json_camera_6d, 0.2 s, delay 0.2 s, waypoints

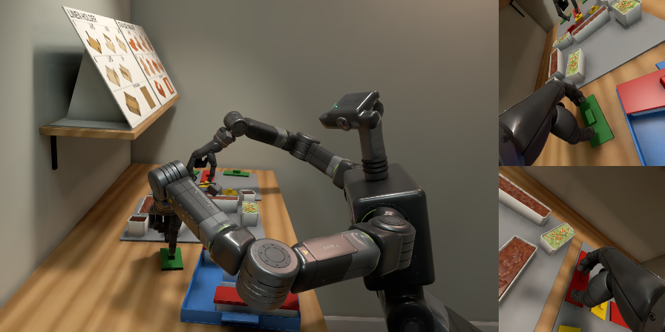R -165 40 1523, -7 97 25, -100 -8 2, 37, tips 15 21 125, 24 72 126, 6 72 125, -10 40 66, -21 39 60. L -192 190 1076, -7 96 25, 22 26 -94, 52, tips 15 -13 124, 23 -80 126, 6 -80 125, -10 -40 66, -22 -39 59. Base. Camera 1365, 7 -97 -25
{"right": {"position": [-0.165, 0.040, 1.523], "rotation": [-0.035, 0.246, -0.969, -0.997, -0.079, 0.015], "gripper": 0.037, "thumb": [0.015, 0.021, 0.125], "index": [0.024, 0.072, 0.126], "middle": [0.006, 0.072, 0.125], "ring": [-0.010, 0.040, 0.066], "little": [-0.021, 0.039, 0.060]}, "left": {"position": [-0.192, 0.190, 1.076], "rotation": [0.972, 0.006, 0.234, 0.225, 0.262, -0.938], "gripper": 0.052, "thumb": [0.015, -0.013, 0.124], "index": [0.023, -0.080, 0.126], "middle": [0.006, -0.080, 0.125], "ring": [-0.010, -0.040, 0.066], "little": [-0.022, -0.039, 0.059]}, "base": [0.000, 0.000, 0.000]}

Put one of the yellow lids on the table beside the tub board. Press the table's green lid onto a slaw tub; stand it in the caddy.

{"right": {"position": [-0.163, 0.034, 1.582], "rotation": [-0.014, 0.245, -0.969, -0.998, -0.070, -0.004], "gripper": 0.037, "thumb": [0.015, 0.021, 0.125], "index": [0.024, 0.072, 0.126], "middle": [0.006, 0.071, 0.125], "ring": [-0.010, 0.040, 0.066], "little": [-0.021, 0.039, 0.060]}, "left": {"position": [-0.192, 0.191, 1.076], "rotation": [0.972, 0.006, 0.234, 0.225, 0.265, -0.938], "gripper": 0.052, "thumb": [0.015, -0.013, 0.124], "index": [0.023, -0.080, 0.126], "middle": [0.006, -0.080, 0.125], "ring": [-0.010, -0.040, 0.065], "little": [-0.022, -0.039, 0.059]}, "base": [0.000, 0.000, 0.000]}
